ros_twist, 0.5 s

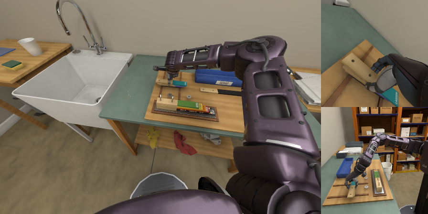R 624 -160 899, 0 2 -100, 94 -35 -1, 31, tips 13 16 105, 20 60 105, 5 60 105, -9 36 47, -18 35 43. Base. Camera 126 -15 1305, 61 -11 -79, -18 -98 0

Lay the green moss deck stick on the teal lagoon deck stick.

twist: {linear: {x: -0.041, y: 0.004, z: 0.071}, angular: {x: 0.00, y: 0.00, z: 0.00}}
gripper: {position: 0.046}
thumb: {thumb_x: 0.000, thumb_y: -0.014, thumb_z: 0.000}
index: {index_x: 0.000, index_y: 0.016, index_z: 0.000}
middle: {middle_x: 0.000, middle_y: 0.017, middle_z: 0.000}
ring: {ring_x: 0.001, ring_y: -0.001, ring_z: 0.009}
little: {little_x: 0.001, little_y: -0.004, little_z: 0.011}
cmd_vel: {linear: {x: 0.000, y: 0.000}, angular: {z: 0.000}}
